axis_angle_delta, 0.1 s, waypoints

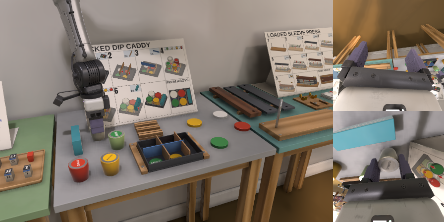R 43 -483 848, 1 0 -100, -94 -34 -1, 47. L 440 179 1056, 0 0 -100, 0 -100 0, 94. Base. Camera 760 -262 1231, -91 1 -42, 1 100 -1

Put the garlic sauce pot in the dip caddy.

right position: 0.1 0.0 1.5; rotation: -0.40 0.91 0.02 0.6; gripper: 3.8
left position: 0.0 0.0 0.0
base: 0.0 0.0 0.0
